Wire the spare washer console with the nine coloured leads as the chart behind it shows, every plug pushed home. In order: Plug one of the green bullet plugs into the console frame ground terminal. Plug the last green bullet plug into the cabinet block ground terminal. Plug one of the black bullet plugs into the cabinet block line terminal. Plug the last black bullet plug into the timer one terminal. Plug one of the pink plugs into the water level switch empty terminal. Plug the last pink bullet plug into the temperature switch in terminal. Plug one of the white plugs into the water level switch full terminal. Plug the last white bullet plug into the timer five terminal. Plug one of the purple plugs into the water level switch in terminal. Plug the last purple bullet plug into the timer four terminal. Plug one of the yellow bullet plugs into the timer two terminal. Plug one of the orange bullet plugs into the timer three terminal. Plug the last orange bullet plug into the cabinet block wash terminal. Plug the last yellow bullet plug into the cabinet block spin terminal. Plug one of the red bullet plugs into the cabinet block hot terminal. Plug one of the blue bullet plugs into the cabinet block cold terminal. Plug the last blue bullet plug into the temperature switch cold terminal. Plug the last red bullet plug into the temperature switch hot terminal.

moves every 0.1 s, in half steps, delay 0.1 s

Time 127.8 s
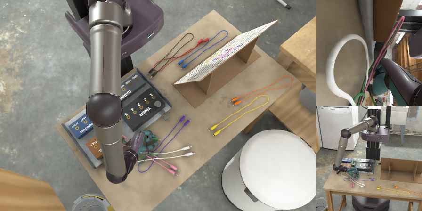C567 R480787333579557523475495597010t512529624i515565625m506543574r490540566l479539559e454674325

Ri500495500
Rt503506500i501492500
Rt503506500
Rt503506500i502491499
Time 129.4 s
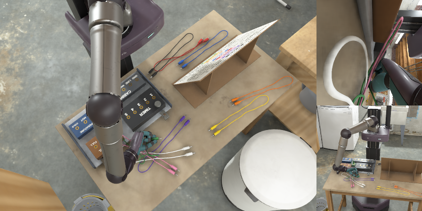C567 R479786334579557524475493597000t513538624i515561627m507544566r490541559l479540553e454674325

R500468503i503480493r500501498
R502440501495496507500t503514495m500501498l500501499
R500420503495490511500t502511496i502486495r500501499l500501499
R502412501491482520500t502509498i502490497m500501500
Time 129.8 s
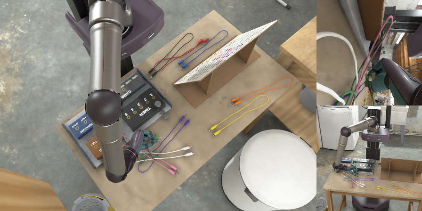C567 R480781334577559524474495596000t513536625i516557626m507545563r490542556l478542551e455669325

R503414502488476528500m500500501r500501501l501499501
R506418502484472533500m500499502
R507424505483470534500e577398540
R507428507481470533500t502510497i501489497r499500501l500500501e577406547
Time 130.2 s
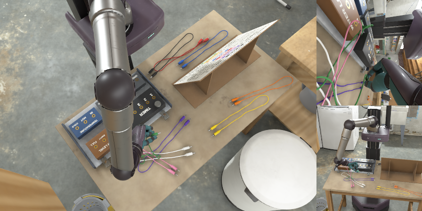C567 R480767334563572528462497592000t513535625i516557626m507544565r490543557l479541552e465650328

R506432512480470532500i501490497m500500501
R511436520478470531500
R514442529478468531500i502489497
R515450540478468528500i501491497
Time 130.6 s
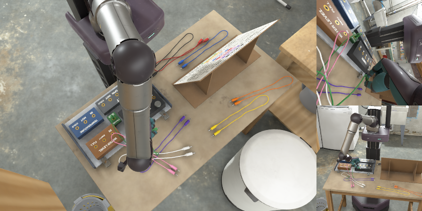C567 R480756336544585528447499585000t513535625i516557627m507544566r490542558l478541553e478634337

R517456549476468527500
R519464560474470526500
R521470567474470526500
R521476571475472524500
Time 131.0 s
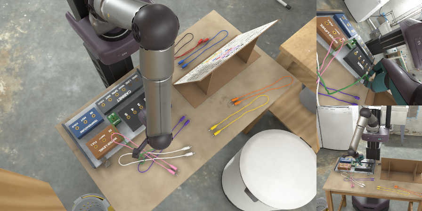C567 R483750344525595521432501574000t513535625i516557626m507544566r490542558l478541553e491622351

R518482564479476519500
R509488546486484512500
hold
R500498507
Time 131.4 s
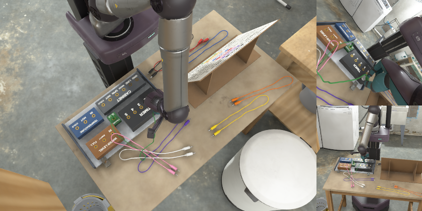C567 R485747353512598513423501564000t513535625i516557626m507544566r490542558l478541553e501615365

hold
hold
hold
B496500500
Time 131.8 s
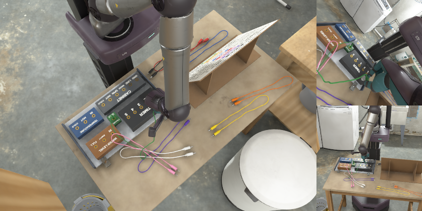C567 R486747354512598513423501564000t513535625i516557626m507544566r490542558l478541553e501615367

B486499500
B471497500
R494496505498500499500 B457496500
B447495500
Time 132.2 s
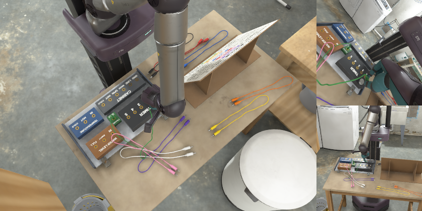C567 R480747359512598513423501564000t513535625i516557626m507544566r490542558l478541553e497614371

R496498502 B443495500
B444495500
B449495500
B459496500
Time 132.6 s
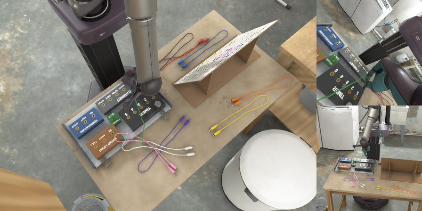C567 R462747377512599512423502564000t513535625i516557626m507544566r490542558l478541553e480614388

B473498500
B489499500
hold
hold
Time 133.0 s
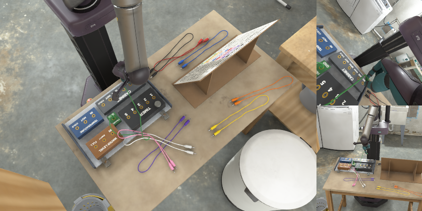C567 R455747384512599512423502564000t513535625i516557626m507544566r490542558l478541553e471615397

hold
hold
hold
hold
